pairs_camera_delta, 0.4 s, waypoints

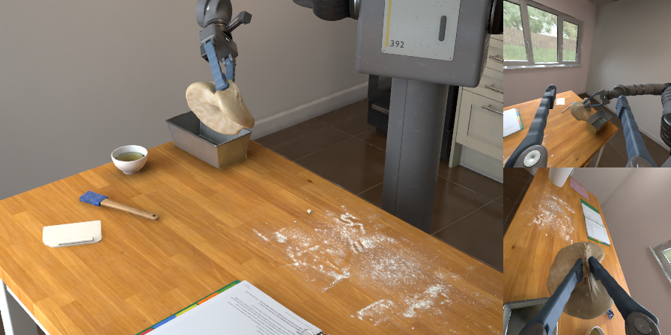R -61 -183 1731, 13 82 -56, -56 -41 -72, 7. L 268 -402 1574, -100 5 7, 4 -44 89, 124. Camera 899, -1 -88 -48

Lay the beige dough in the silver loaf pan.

R: position x=-46 y=-64 z=+124 rotation rx=-2.1 ry=-4.3 rz=+0.5 grip=-1 | L: position x=+0 y=+0 z=+0 rotation rx=+0.0 ry=-0.1 rz=-0.1
